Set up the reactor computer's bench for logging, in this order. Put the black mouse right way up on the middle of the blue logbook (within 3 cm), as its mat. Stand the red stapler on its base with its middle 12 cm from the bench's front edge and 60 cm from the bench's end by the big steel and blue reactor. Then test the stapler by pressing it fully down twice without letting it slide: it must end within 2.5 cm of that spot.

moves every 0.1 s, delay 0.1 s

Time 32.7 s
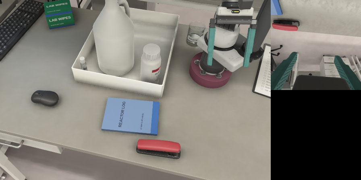C552 R564624369499584447598490482080

hold
R495502500501499502500
R488505501502497504500
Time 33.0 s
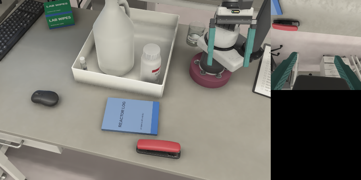C552 R564624369499585447598490482080

R477510502504495507500
R466514503507493510500
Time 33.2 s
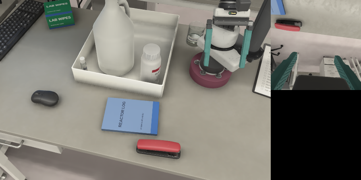C552 R561626369498585448599494485080

R457517503508491513500
R452519504509490514500
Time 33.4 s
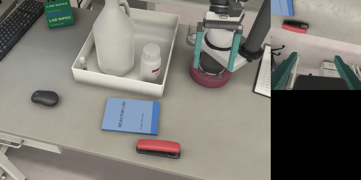C552 R553629370494588453600502490080

R450519506510489514500
R450519507510489514500
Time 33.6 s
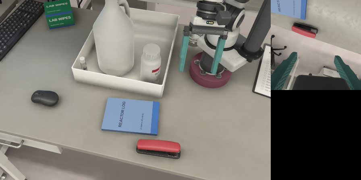C552 R543633371489590458599511499080

R449519507510488514500
R449518507510488514500
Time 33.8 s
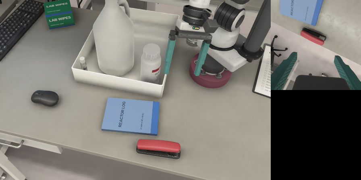C552 R533637373485592463598520508080

R448518508511488513500
R448518508511488513500
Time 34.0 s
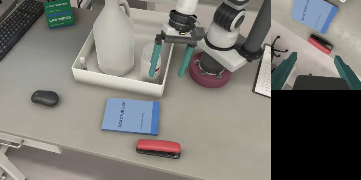C552 R522640374480593469594527519080

R448519509511488512500
R448519509512488512500
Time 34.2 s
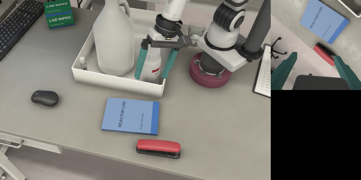C552 R512645376475593474590532530080

R448519510513488511500
R447519510513487510500
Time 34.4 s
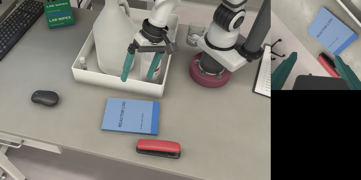C552 R501649379471593480584535540080

R448519510513487509500
R448520511513487509500
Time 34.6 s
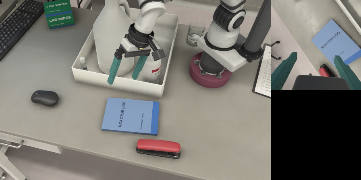C552 R490653381467593486578535551080

R448520511513487508500
R448521511513487507500
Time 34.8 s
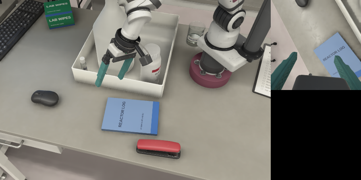C552 R480657384464593491571534562080

R447521511514486507500
R448522511514486507500
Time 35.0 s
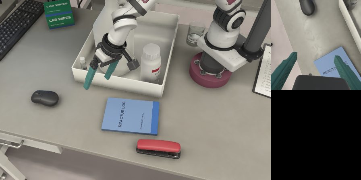C552 R469662386461592496564530571080

R448523511514486506500
R448523511514487506500
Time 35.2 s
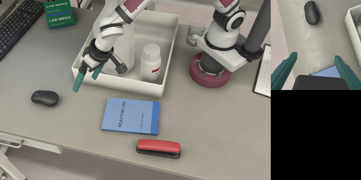C552 R459666389458591501555524580080

R448524512514487506500
R448525512514486506500
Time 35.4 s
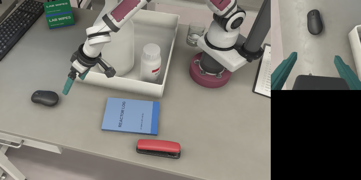C552 R448671391455589506546517587080

R450526512514487505500
R455527510512489505500
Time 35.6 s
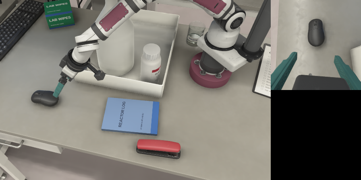C552 R438677394452587510537509592080

R464525508509492504500
R476520506505495503500
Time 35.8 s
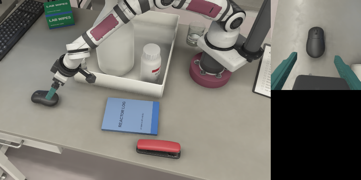C552 R429683397450585514530502595080

R487513503
hold
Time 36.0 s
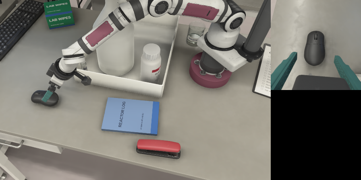C552 R425687398449584515527500596080

hold
hold
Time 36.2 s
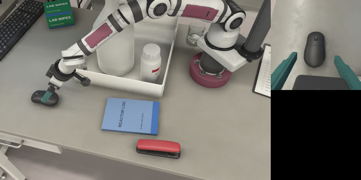C552 R424687398448584515527500596080

R497505500
R495512500500501500500
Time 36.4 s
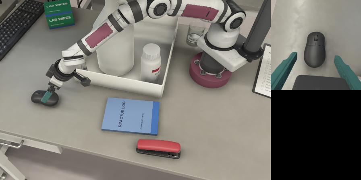C552 R424687398448584515527500596080

R492520501500502500500
R489523502
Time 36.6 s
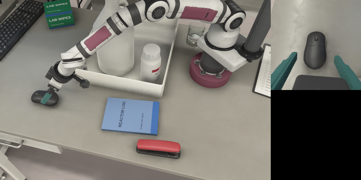C552 R423690398448584515528500596080

R488523503
R490520502
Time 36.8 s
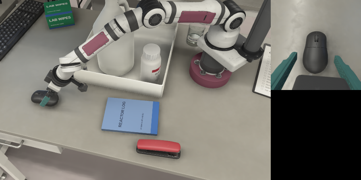C552 R421696399448584516529500596080

R492515502
R494510501
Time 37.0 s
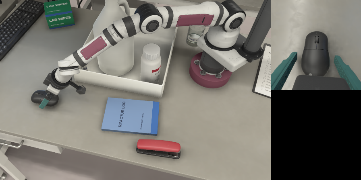C552 R419700399448584516529500596080

R497505501
R499502500
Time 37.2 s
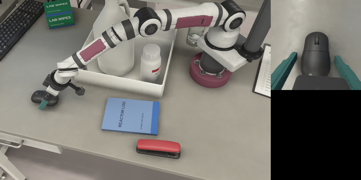C552 R418701400448584516529500596080

hold
R500500500500500500470
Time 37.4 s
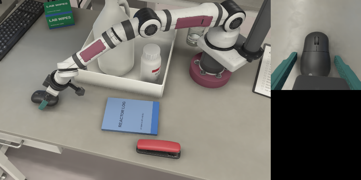C552 R418702400448584516529500596080

R500500500
hold
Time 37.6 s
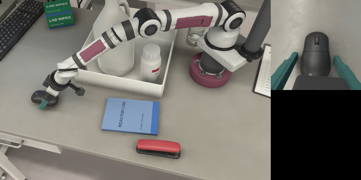C552 R418702400448584516529500596069

hold
hold
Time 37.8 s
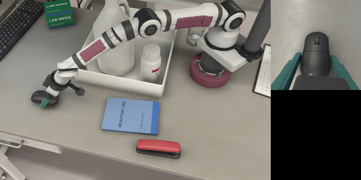C552 R418702400448584516529500596062

hold
R501491499
R505482498
R515476496
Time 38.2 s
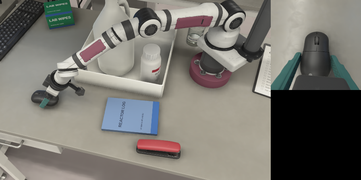C552 R418701400448584516529500596062

R527475492501499499500
R539480489502499499500
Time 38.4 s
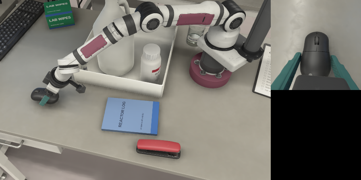C552 R420696399448584516529500596062

R546486488502499499500
R551490488501498499500
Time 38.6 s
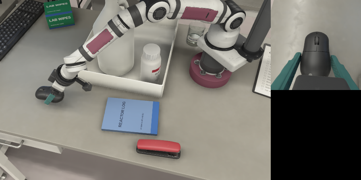C552 R428691396448584516528499596062

R554491488501497498500
R556493488
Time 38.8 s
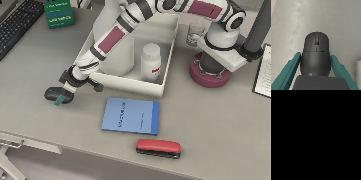C552 R438689393447584516526498596062

R556494488500498498500
R556495488500497499500
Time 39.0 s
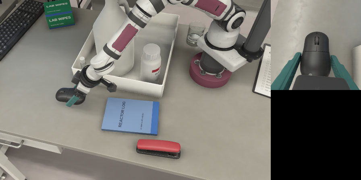C552 R449687391448584515524498597062

R556496489500497499500
R556497490500497499500
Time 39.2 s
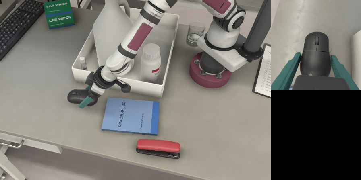C552 R460686388447584514522498597062

R556498490500497499500
R556500490499497499500
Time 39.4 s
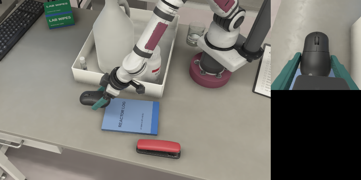C552 R472685385447584513520498598062

R555502491499497499500
R549507492499497499500
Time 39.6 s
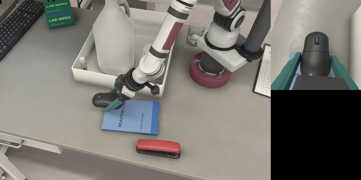C552 R483684383446584511518498598062

R540512494499497500500
R525514496499498500500
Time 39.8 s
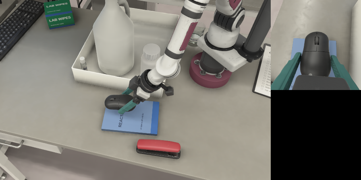C552 R494685381446584509515499599062

R512513498
R504508500
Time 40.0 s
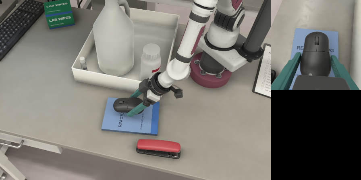C552 R500688380445583508514500599062

R501503500
hold
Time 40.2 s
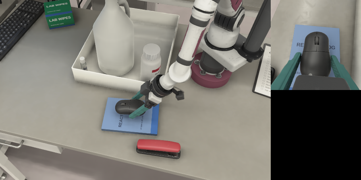C552 R501690380446584508514500599062

R500500500
hold
R500501500
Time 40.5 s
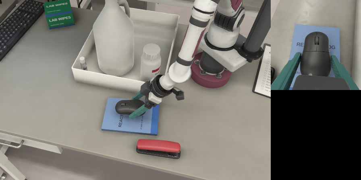C552 R501690380446584508514500599062

R500506500
R500512500
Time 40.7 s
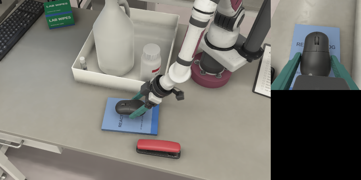C552 R500691380446584508514500599062

R500516500
R500516500
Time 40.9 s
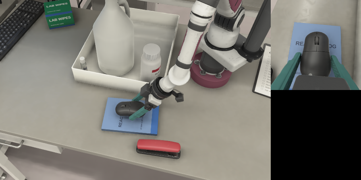C552 R500694380446584508514500599062

R500512500
R500507500
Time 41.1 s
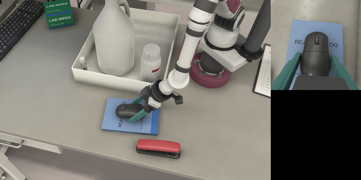C552 R500697380446584508514500599062

R500503499
hold
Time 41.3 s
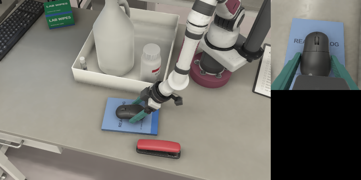C552 R500698380446584508514500599062

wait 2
R500501500500500500518
hold
